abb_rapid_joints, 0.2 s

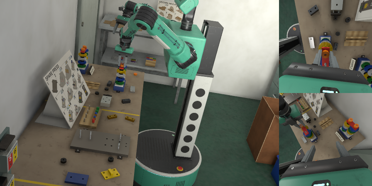R joints 100 59 -77 130 -80 69 15, 473 -141 1102, 29 50 -82, 86 -51 0, 73. L joints 132 26 -127 126 -65 58 155, 430 101 978, 0 0 -100, 97 -26 0, 26. Torso joints 578. Base. Camera 488 2007 1771, -9 -89 -46, -99 3 15
T_ROB_R: MoveAbsJ [100.3,58.9,-76.7,129.7,-80.1,69.0,14.7], vmax, fine, tool0;
T_ROB_R: g_MoveTo 72.7;
T_ROB_L: MoveAbsJ [132.1,26.2,-127.4,125.6,-64.9,58.3,154.7], vmax, fine, tool0;
T_ROB_L: g_MoveTo 25.8;
Set_torso [578.4];
Set_base [0.0,0.0,0.0];

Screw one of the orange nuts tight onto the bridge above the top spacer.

T_ROB_L: MoveAbsJ [128.8,28.3,-123.7,125.5,-67.4,61.9,131.8], vmax, fine, tool0;
T_ROB_L: g_MoveTo 0.0;
Set_base [0.0,0.2,0.0];
